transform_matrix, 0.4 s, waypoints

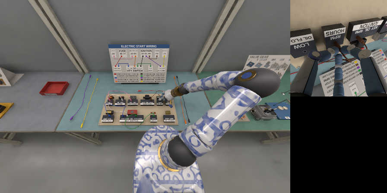R 474 9 78, 27 44 -86, 43 74 51, 8, tips 0 -8 146, 12 7 146, -12 7 146. Base. Head 0 55. Camera 13 151 770, 57 0 -82, 0 -100 0
matrix: -0.864 0.428 0.266 0.474 0.503 0.743 0.441 0.009 -0.009 0.514 -0.857 0.078; gripper: 0.008; thumb: 0.000 -0.008 0.146; index: 0.012 0.007 0.146; middle: -0.012 0.007 0.146
base: 0.000 0.000 0.000
head: 0.000 0.960

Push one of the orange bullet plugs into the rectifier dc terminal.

matrix: -0.839 0.499 0.217 0.454 0.542 0.727 0.421 -0.020 0.052 0.471 -0.881 0.107
